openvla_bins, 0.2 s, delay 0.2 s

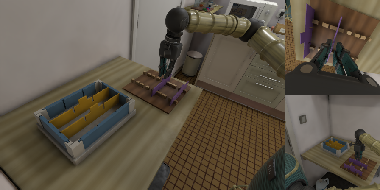R 107 -105 726, -10 77 63, -81 -43 40, 16. Camera 471, 10 -77 -63

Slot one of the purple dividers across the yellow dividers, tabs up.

125 140 138 128 128 128 36
